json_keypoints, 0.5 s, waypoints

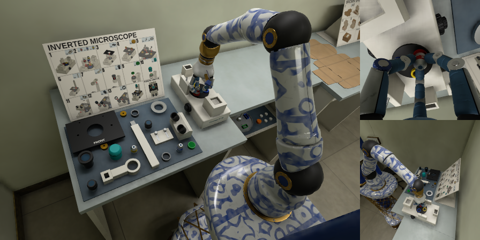R 564 -28 102, 1 1 -100, 77 64 1, 18, tips 0 -17 146, 16 8 146, -14 8 145. Base. Camera 14 436 754, 50 -37 -78, -44 -89 14
{"arm": {"points": [563.0, -28.7, 221.8, 549.3, -40.2, 101.6, 578.5, -15.7, 101.9], "thumb": [0.0, -16.9, 145.8], "index": [16.2, 7.6, 145.6], "middle": [-14.3, 7.9, 145.0]}, "base": [0.0, 0.0, 0.000]}

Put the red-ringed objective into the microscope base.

{"arm": {"points": [563.2, -28.5, 220.5, 546.5, -42.3, 100.3, 581.5, -12.9, 100.8], "thumb": [0.0, -20.2, 146.0], "index": [19.3, 9.4, 146.0], "middle": [-16.7, 9.6, 145.4]}, "base": [-0.1, -0.1, 0.000]}
